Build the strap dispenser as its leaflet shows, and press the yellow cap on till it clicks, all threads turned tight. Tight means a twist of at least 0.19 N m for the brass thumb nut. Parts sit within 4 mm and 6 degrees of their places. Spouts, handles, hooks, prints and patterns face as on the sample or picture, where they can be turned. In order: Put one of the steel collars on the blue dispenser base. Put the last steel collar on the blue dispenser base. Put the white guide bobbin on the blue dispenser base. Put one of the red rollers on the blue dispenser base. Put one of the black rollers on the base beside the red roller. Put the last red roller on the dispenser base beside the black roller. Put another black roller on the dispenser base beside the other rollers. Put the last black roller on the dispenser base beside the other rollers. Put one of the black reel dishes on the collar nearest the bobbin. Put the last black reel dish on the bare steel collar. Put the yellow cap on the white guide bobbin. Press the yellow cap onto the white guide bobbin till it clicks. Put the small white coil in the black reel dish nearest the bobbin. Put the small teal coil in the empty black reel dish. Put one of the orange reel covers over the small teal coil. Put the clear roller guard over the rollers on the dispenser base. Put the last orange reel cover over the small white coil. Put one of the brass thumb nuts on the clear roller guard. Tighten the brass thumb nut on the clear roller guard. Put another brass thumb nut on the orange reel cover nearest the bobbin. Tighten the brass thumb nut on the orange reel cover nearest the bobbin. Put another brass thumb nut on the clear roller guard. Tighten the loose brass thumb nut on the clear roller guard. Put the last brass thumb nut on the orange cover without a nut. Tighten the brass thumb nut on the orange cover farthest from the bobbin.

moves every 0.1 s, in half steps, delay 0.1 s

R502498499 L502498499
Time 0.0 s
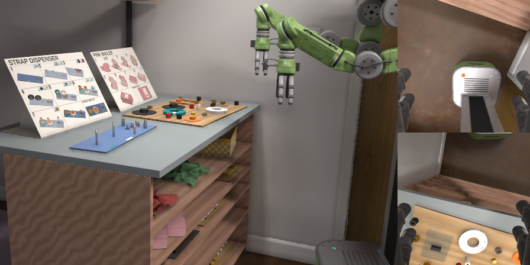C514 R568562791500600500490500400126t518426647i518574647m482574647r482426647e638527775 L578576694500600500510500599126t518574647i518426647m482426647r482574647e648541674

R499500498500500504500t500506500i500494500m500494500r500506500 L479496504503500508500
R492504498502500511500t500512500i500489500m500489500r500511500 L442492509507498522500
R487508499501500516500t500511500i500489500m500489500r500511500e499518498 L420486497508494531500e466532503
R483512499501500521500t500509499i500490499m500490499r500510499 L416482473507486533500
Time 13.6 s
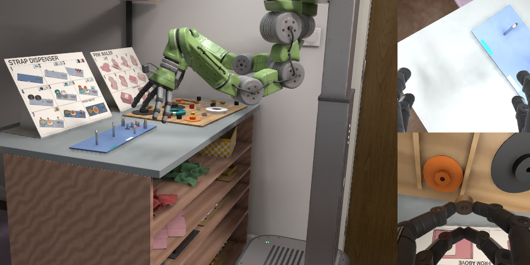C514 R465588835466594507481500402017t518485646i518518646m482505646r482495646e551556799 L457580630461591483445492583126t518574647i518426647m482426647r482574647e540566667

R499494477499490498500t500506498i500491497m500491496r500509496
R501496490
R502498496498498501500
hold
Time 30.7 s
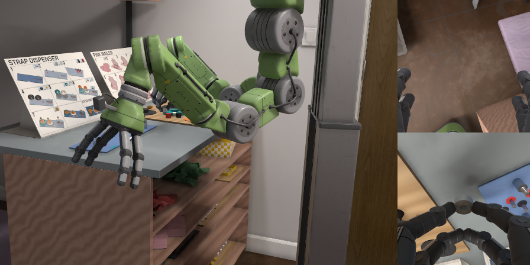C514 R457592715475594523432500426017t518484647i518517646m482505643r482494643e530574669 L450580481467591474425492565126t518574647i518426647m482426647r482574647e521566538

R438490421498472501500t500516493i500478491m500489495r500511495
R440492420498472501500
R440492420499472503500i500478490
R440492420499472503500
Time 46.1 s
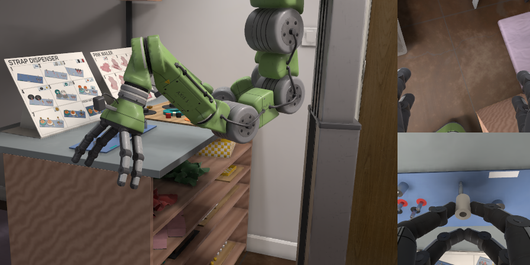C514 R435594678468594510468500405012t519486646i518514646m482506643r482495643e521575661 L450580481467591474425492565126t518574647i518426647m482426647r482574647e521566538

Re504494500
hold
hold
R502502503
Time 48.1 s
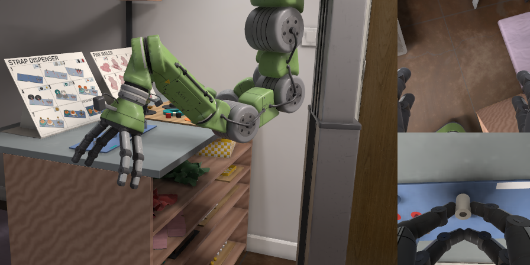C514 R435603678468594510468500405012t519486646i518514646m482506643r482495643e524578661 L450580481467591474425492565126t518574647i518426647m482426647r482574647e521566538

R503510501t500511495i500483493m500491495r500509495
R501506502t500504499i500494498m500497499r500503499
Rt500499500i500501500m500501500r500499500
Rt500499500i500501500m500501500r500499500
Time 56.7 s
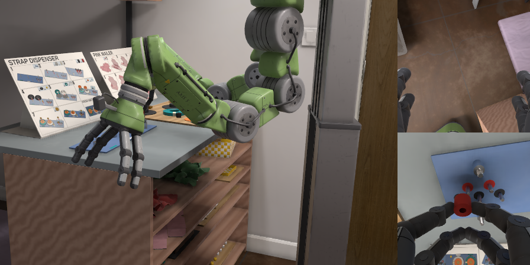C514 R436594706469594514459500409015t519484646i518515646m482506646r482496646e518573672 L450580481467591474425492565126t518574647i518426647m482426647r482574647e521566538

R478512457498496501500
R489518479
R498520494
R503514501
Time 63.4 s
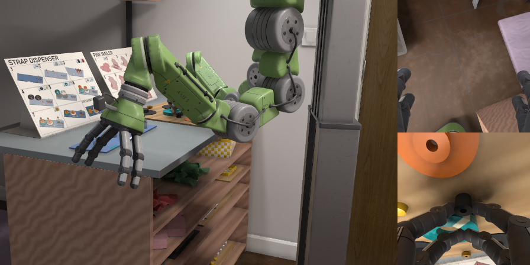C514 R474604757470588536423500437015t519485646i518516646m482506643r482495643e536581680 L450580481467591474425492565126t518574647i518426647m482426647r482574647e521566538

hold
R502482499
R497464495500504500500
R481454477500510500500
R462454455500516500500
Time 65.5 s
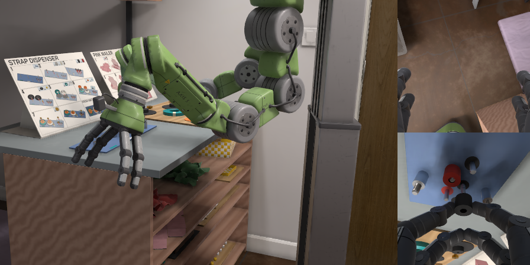C514 R432598708499588547400500497015t519485646i518516646m482506643r482495643e505570666 L450580481467591474425492565126t518574647i518426647m482426647r482574647e521566538

hold
hold
hold
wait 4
R503500501
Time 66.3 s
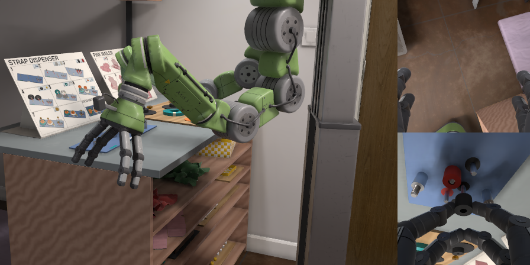C514 R433598708499588547400500497015t519485646i518516646m482506643r482495643e505570666 L450580481467591474425492565126t518574647i518426647m482426647r482574647e521566538

R503502501
R503504501
R503504501
R503506501
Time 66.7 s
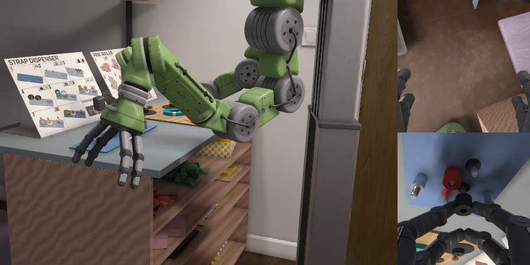C514 R433599708499588547400500497015t519485646i518516646m482506643r482495643e505570666 L450580481467591474425492565126t518574647i518426647m482426647r482574647e521566538

R503508501
R501510502
R501510502
R503510501
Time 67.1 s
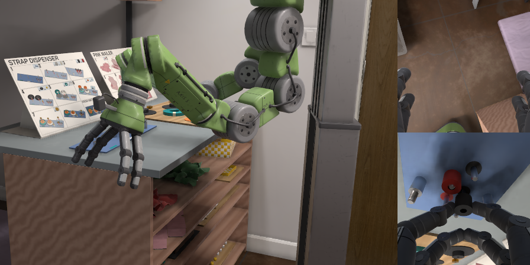C514 R433601709499588547400500497015t519485646i518516646m482506643r482495643e505571666 L450580481467591474425492565126t518574647i518426647m482426647r482574647e521566538

R503510501
R503510501
R503508501
R503508501t500509497i500489496m500494497r500506497
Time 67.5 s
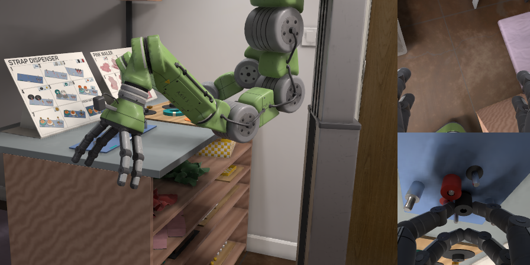C514 R433604709499588547400500497015t519485646i518516646m482506643r482495643e506572666 L450580481467591474425492565126t518574647i518426647m482426647r482574647e521566538

Rt500499500i500499500m500499500r500501500
R501500502i500501500m500501500r500499500
R500500500t500498500i500501500m500501500r500499500
Rt500498500i500501500m500502500r500498500
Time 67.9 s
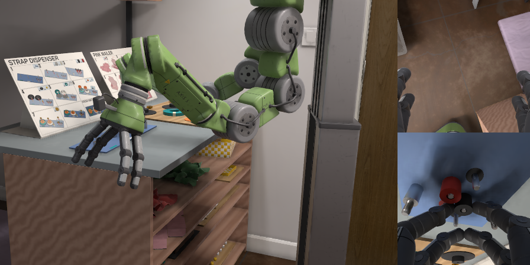C514 R433605709499588547400500497019t519483647i518518646m482508643r482493643e506572665 L450580481467591474425492565126t518574647i518426647m482426647r482574647e521566538

Rt500498500i500502500m500503500r500498500
Rt500495500i500505500m500509502r500490502
Rt500497500i500504500m500511502r500489502
Ri500502500m500510502r500490502
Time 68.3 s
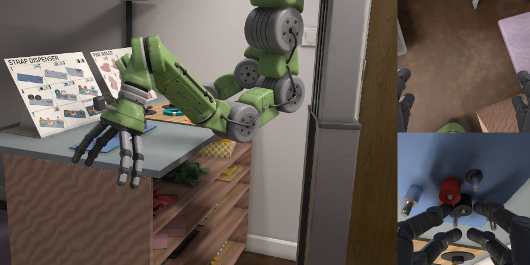C514 R432605708499588547400500497026t519479646i518522647m482515645r482485645e506572665 L450580481467591474425492565126t518574647i518426647m482426647r482574647e521566538

Rt500498500m500506502r500493502
R503490501m500504501
R503474501m500502501
R501460502
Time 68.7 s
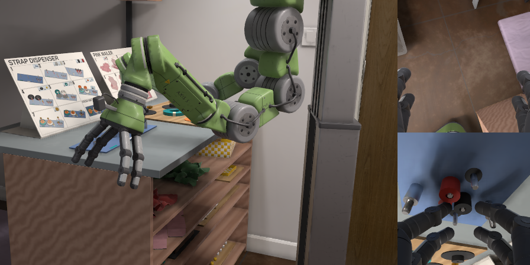C514 R432602708498588547400500497028t519478646i518522647m482521646r482479647e505571665 L450580481467591474425492565126t518574647i518426647m482426647r482574647e521566538

R502450503r500499500
R503452501
R503464501
R503480501
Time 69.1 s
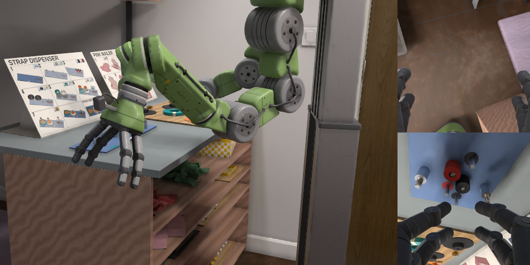C514 R433593708498588547400500497028t519477646i518522647m482522647r482478647e503567666 L450580481467591474425492565126t518574647i518426647m482426647r482574647e521566538

R501490502
hold
hold
hold
B500497499
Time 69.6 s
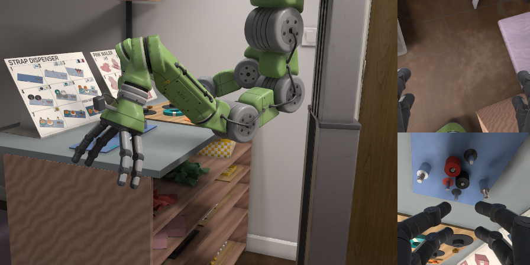C514 R432592709499588547400500497028t519477646i518522647m482522647r482478647e503567666 L450580481467591474425492565126t518574647i518426647m482426647r482574647e521566538

B500489494
B499477487
B498465481
B498455475
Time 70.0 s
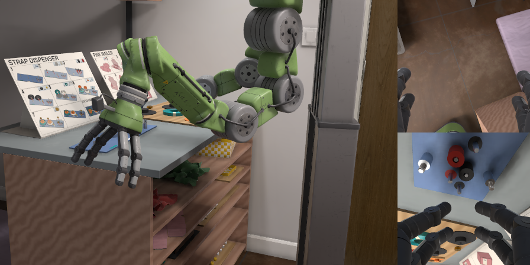C514 R436591717500588548400500500028t519477646i518522647m482522647r482478647e507567678 L448581490467591475426491567126t518574647i518426647m482426647r482574647e520566549

B497447471
B497442468
B496439466
B496439465
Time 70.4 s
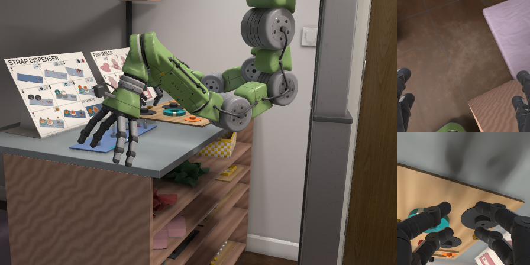C514 R451592755504588547400500509028t519477646i518522647m482522647r482478647e518567708 L442580527464591478433492574126t518574647i518426647m482426647r482574647e519565579

B496440467
B497444469
B498451473
B498461478
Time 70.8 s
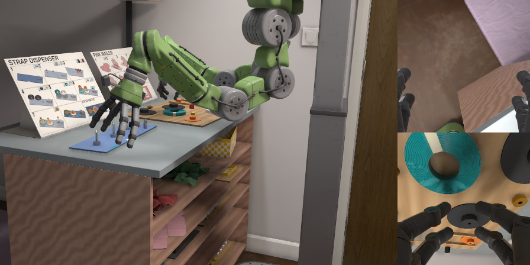C514 R471592791509588546402500519028t519477646i518522647m482522647r482478647e532567736 L440580565462591481440492580126t518574647i518426647m482426647r482574647e521566608

B498471483
B499482490
hold
hold
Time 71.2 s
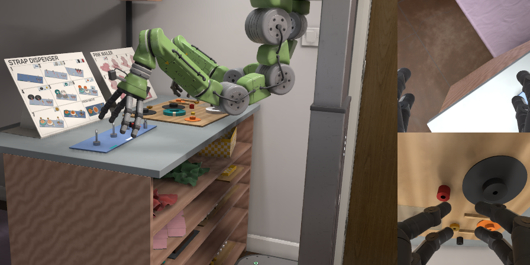C514 R481592806511588545403500523028t519477646i518522647m482522647r482478647e538567746 L440579582461591482444492582126t518574647i518426647m482426647r482574647e523566618

hold
hold
hold
hold
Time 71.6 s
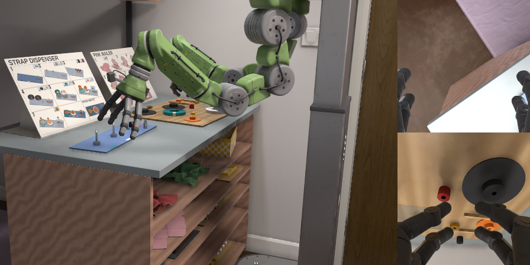C514 R480591805511588546403500523028t519477646i518522647m482522647r482478647e538567746 L439580580462591483444492582126t518574647i518426647m482426647r482574647e523566618

hold
hold
hold
R508500502500494500500t500498500i500503500m500503500r500497500
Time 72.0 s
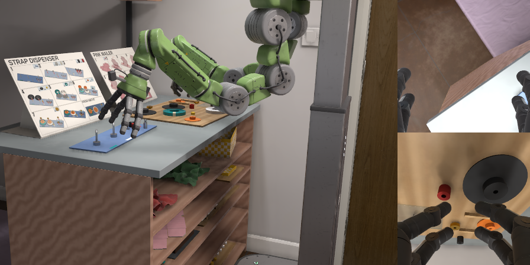C514 R481592806511588546403500523028t519477646i518522647m482522647r482478647e538567746 L440580581462591483444492582126t518574647i518426647m482426647r482574647e523566618

R520502509500488500500
R532504513500482500500r500498500
R539506516500476500500
R537512517500478500500
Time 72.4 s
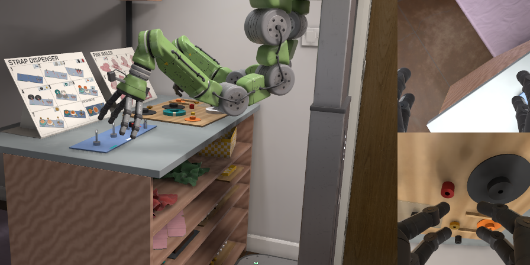C514 R485592807506588547401500512033t519476646i518525647m482525647r482475647e545571746 L440580581462591483444492582126t518574647i518426647m482426647r482574647e523566618

R529516512500484500500
R516520506500490500500
R506520501
R503514501
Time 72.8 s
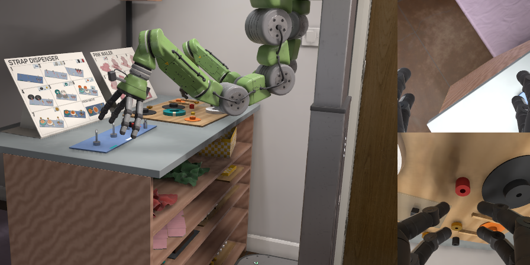C514 R490596809500588547400500501033t519476646i518525647m482525647r482475647e550575745 L440580581462591483444492582126t518574647i518426647m482426647r482574647e523566618

hold
hold
hold
R503506501
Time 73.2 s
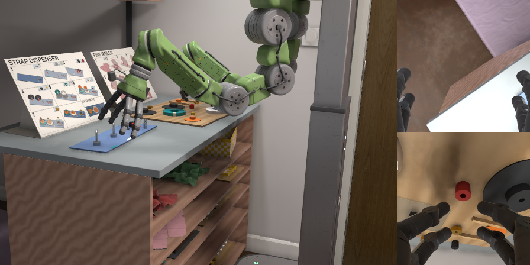C514 R490598809501588547400500501033t519476646i518525647m482525647r482475647e550575745 L440580581462591483444492582126t518574647i518426647m482426647r482574647e523566618

R501516502
R501522502
R503524501t500502500i500497500m500497500r500503500
R503520501t500504500i500495500m500495500r500505500
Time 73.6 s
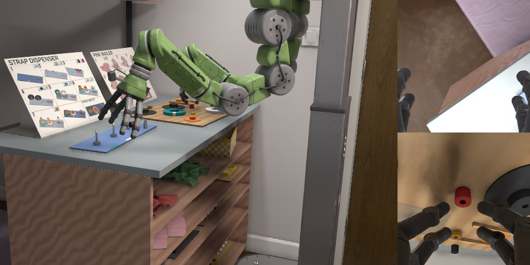C514 R490602810501588547400500501032t519476646i518524647m482524647r482476647e551577744 L440580581462591483444492582126t518574647i518426647m482426647r482574647e523566618

R503514501t500504500i500495500m500495500r500505500
Rt500504500i500495500m500495500r500505500
Rt500504500i500495500m500495500r500505500
Rt500504500i500495500m500495500r500505500
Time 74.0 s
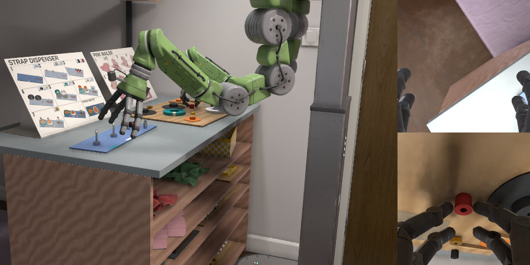C514 R490604810501588547400500501021t519481646i518518647m482518647r482482647e551578744 L440580581462591483444492582126t518574647i518426647m482426647r482574647e523566618

Rt500504500i500495500m500495500r500505500
Rt500499500i500500499m500495500r500505500
R502500499m500495500r500505500
Rm500495500r500506500
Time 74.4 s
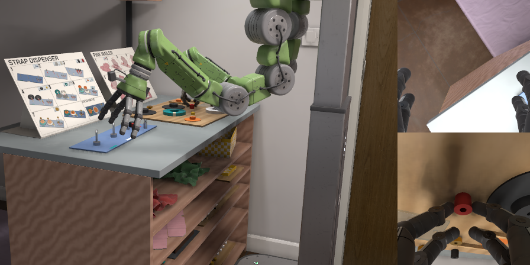C514 R490604810501588547400500501020t519481647i518518646m482512647r482488647e551578744 L440580581462591483444492582126t518574647i518426647m482426647r482574647e523566618

Rm500495500r500506500
Ri500501501m500494500r500506500
Rm500497500r500502500
Rt500507498i500491498m500491496r500509496
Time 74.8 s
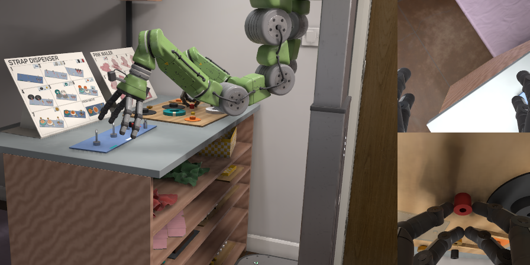C514 R490604810501588547400500501021t519481647i518519647m482507647r482493647e551578744 L440580581462591483444492582126t518574647i518426647m482426647r482574647e523566618

Rt500502500i500497500m500497499r500503499
Ri500498499
Rt500506498i500490496m500489495r500511495
Rt500513495i500481492m500480490r500520490
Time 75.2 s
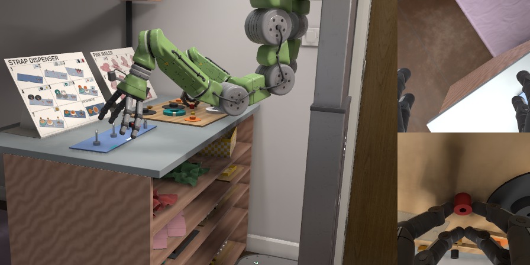C514 R490604810501588547400500501018t519482647i518516646m482506647r482494647e551578744 L440580581462591483444492582126t518574647i518426647m482426647r482574647e523566618

Rt500516493i500478490m500476487r500524487
Rm500477487r500523487
Ri500478491m500477487r500523487
hold
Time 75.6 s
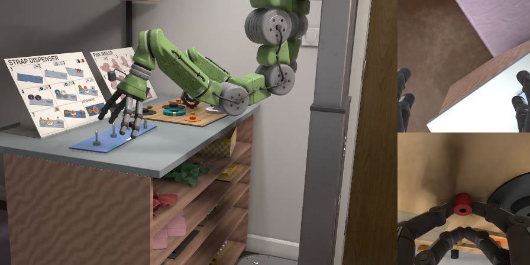C514 R490604810501588547400500501015t519484646i518515646m482505646r482495646e551578744 L440580581462591483444492582126t518574647i518426647m482426647r482574647e523566618

hold
R500482496500498500500
R495464489500494500500
R483464466500482500500
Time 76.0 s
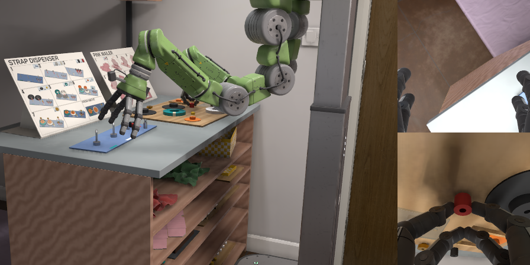C514 R489600809500588547400500499015t519484646i518515646m482505646r482495646e551577744 L440580581462591483444492582126t518574647i518426647m482426647r482574647e523566618

R472472442500472500500
R467482429500466500500
R463490427500464500500
R463496427498464501500
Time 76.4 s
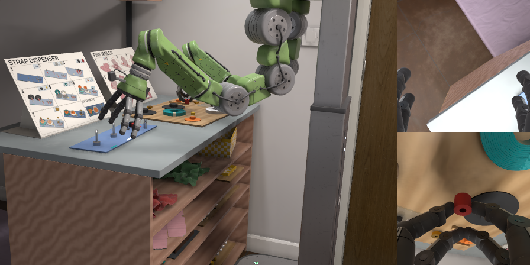C514 R481596794489588546403500475015t519484646i518515646m482505646r482495646e551577738 L440580581462591483444492582126t518574647i518426647m482426647r482574647e523566618

R463498427498464501500
R464498425500464500500
R464496425500464500500
R464496425498464501500
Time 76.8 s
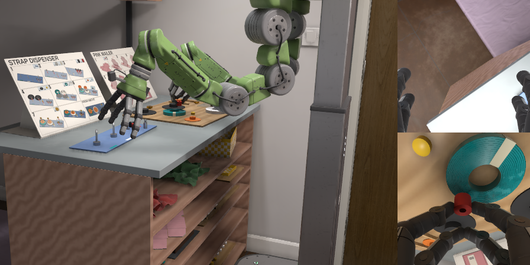C514 R472596778477588541413500450015t519484646i518515646m482505646r482495646e552578733 L440580581462591483444492582126t518574647i518426647m482426647r482574647e523566618

R464498425498464501500
R464498425498464501500
R463496427498464501500
R463494427500464500500
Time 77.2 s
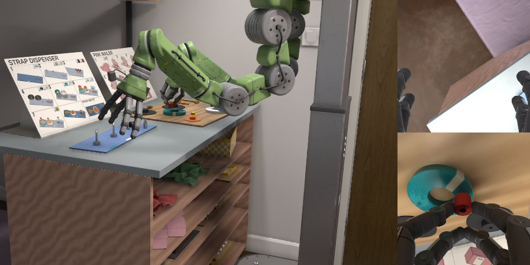C514 R463595761466588533430500428015t519484646i518515646m482505646r482495646e550578729 L440580581462591483444492582126t518574647i518426647m482426647r482574647e523566618

R464496425500462500500
R467496426498462501500
R467496426498464501500
R465496427498464501500
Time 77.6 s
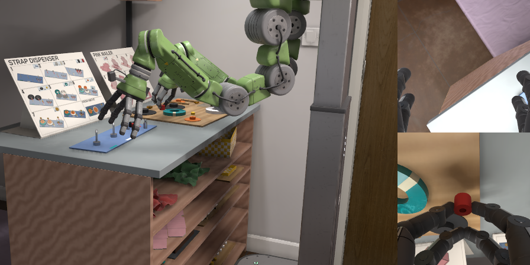C514 R454595744459588522453500412015t519484646i518515646m482505646r482495646e547577726 L440580581462591483444492582126t518574647i518426647m482426647r482574647e523566618

R464496425498464501500
R466496424498464501500
R467496426500464500500
R467496426498464501500
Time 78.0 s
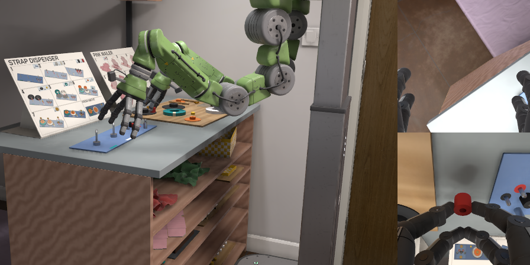C514 R445594727455589510479500402015t519484646i518515646m482505646r482495646e542575722 L440580581462591483444492582126t518574647i518426647m482426647r482574647e523566618

R465494427498464501500
R470496434498466501500
R474498441498470501500
R480504454499478503500
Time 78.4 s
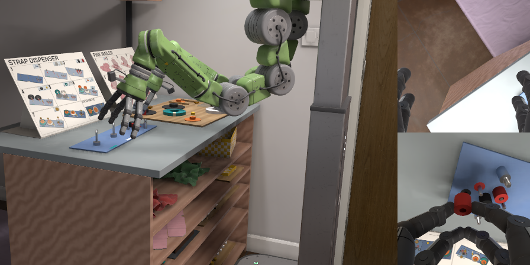C514 R438594712454589498504500400015t519484646i518515646m482505646r482495646e536571719 L440580581462591483444492582126t518574647i518426647m482426647r482574647e523566618

R487510468499484503500
R496516486500490500500
R502518496
R503512501498500501500
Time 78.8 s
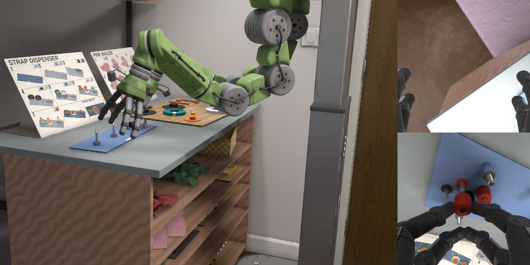C514 R435598707454589494512500401015t519484646i518515646m482505646r482495646e536571718 L440580581462591483444492582126t518574647i518426647m482426647r482574647e523566618

hold
hold
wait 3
R502502503
R502504503
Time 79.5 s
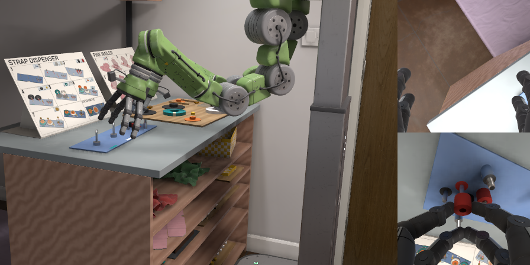C514 R435598707453588494512499401015t519484646i518515646m482505646r482495646e536572718 L440580581462591483444492582126t518574647i518426647m482426647r482574647e523566618

R502506503
R503504501
R503506501
R503508501
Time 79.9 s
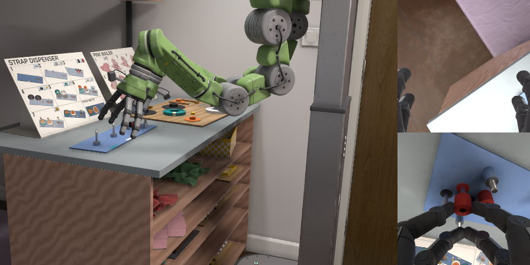C514 R435599707453588494512499401015t519484646i518515646m482505646r482495646e536572718 L440580581462591483444492582126t518574647i518426647m482426647r482574647e523566618

R503510501
R503510501
R503510501
R503508501
